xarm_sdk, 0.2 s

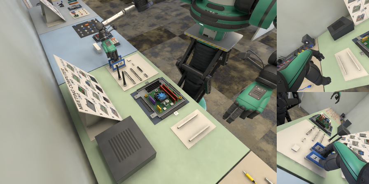R 436 -426 61, 2 8 -100, 17 98 9, 0, tips 15 39 123, 24 54 125, 6 54 125, -10 40 61, -21 40 55. L 413 329 212, 0 -1 -100, -100 1 0, 68, tips 15 -5 125, 23 -88 126, 6 -89 126, -10 -40 66, -21 -39 59. Base. Camera 846 295 703, -39 -47 -79, -72 69 -5
right.set_servo_cartesian([435.8, -426.3, 60.6, 175.0, 0.1, 170.1])
right.set_gripper_position(3)
right.move_thumb(15.4, 38.7, 123.4)
right.move_index(23.8, 54.1, 125.1)
right.move_middle(6.2, 54.0, 125.0)
right.move_ring(-9.8, 40.0, 61.0)
right.move_little(-20.6, 39.6, 54.7)
left.set_servo_cartesian([413.1, 328.5, 211.9, -179.8, -0.4, -90.7])
left.set_gripper_position(605)
left.move_thumb(15.5, -5.2, 124.6)
left.move_index(23.4, -88.2, 125.6)
left.move_middle(6.4, -88.8, 125.7)
left.move_ring(-9.8, -40.2, 66.1)
left.move_little(-20.9, -38.8, 59.4)
base.move(0.0, 0.0, 0.0)

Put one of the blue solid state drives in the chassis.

right.set_servo_cartesian([435.8, -426.5, 60.8, 175.0, 0.2, 170.1])
right.set_gripper_position(0)
right.move_thumb(21.5, 79.2, 98.6)
right.move_index(18.8, 32.1, 114.1)
right.move_middle(4.0, 33.1, 112.3)
right.move_ring(-9.9, 40.0, 58.8)
right.move_little(-20.6, 39.6, 52.7)
left.set_servo_cartesian([413.0, 328.5, 211.9, -179.7, -0.4, -90.7])
left.set_gripper_position(604)
left.move_thumb(15.4, -5.0, 124.6)
left.move_index(23.4, -88.4, 125.6)
left.move_middle(6.4, -89.0, 125.8)
left.move_ring(-9.9, -40.2, 66.2)
left.move_little(-21.0, -38.9, 58.9)
base.move(0.3, 0.1, 0.0)
